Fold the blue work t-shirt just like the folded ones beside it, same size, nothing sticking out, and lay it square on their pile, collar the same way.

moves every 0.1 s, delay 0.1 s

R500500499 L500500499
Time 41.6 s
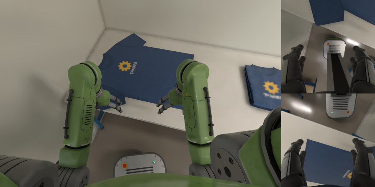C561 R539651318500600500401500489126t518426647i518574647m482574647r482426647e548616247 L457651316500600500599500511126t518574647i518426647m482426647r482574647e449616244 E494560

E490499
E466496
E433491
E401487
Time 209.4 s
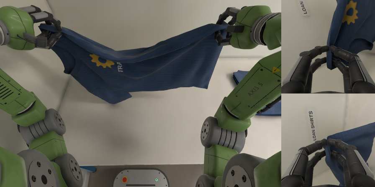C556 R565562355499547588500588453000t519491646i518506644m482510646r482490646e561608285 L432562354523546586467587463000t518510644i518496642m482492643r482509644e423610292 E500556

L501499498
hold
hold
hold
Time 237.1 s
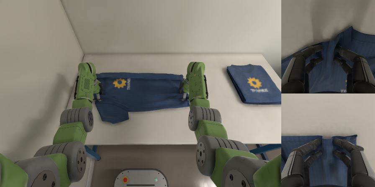C556 R573697381500600501500501400035t518473646i518523645m482523645r482474646e559625305 L429697380500600501499499600035t518527646i518475646m482476646r482525646e441623304 E500556

Rt500496500i500510501m500510502 Lt500505500i500492501m500492501r500507500
Rt500497500i500509501m500509502 Lt500503500m500494501r500506500
Rt500503499i500497500m500498500r500504499 Lt500497499i500503500m500503500r500496499
Rt500514497i500481496m500483496r500518496 Lt500485497i500519496m500519496r500479496
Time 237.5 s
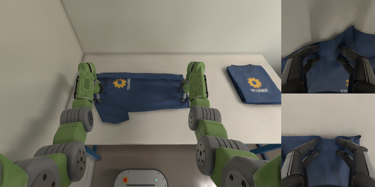C556 R573697381500600500500500400050t518467647i518533646m482531646r482467647e559624305 L429697380500600500499500600049t518533646i518468646m482468646r482533646e441623304 E500556

Rt500524493i500468490m500469490r500532490 Lt500475493i500532489m500532489r500466489
Rt500525491i500465486m500465486r500534486 Lt500474491i500535486m500535486r500465486
Rt500515496i500481494m500481494r500519494 Lt500485496i500519494m500519494r500481494
Rt500504501i500496501m500494500r500506500 Lt500496500i500504501m500506500r500494500
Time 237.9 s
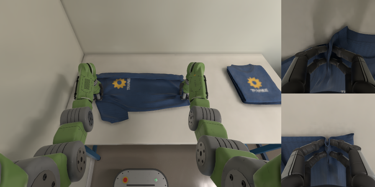C556 R573698380500600500500500400003t518488641i518506639m482508640r482490640e559625305 L429698379500600500499500600004t518513641i518493639m482491640r482509640e441623303 E500556

Rt500500502i500501503m500498502r500502502 Lt500499502i500500503m500502502r500497502
Rt500499502i500502503m500500502r500500502 Lt500500502i500499503m500500502r500499502
Rt500498501i500503502m500501501r500499501 Lt500501501i500498502m500499501r500501501
Rt500494502i500509503m500508503r500493502 Lt500506502i500492502m500494502r500507502
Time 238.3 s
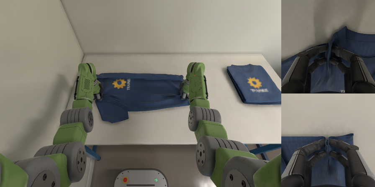C556 R573698380500600500500500400005t518487643i518508642m482509643r482489643e559625305 L429697379500600500500500600006t518513644i518490643m482489643r482510643e441624303 E500556

Rt500488503i500515504m500515504r500487503 Lt500512503i500486503m500487503r500514503
Rt500487503i500517504m500517504r500486503 Lt500513503i500485503m500486503r500515503
Rt500489502i500516503m500516503r500487502 Lt500512502i500486502m500486502r500514502
Rt500492501i500514502m500514502r500490501 Lt500509501i500489501m500489501r500511501
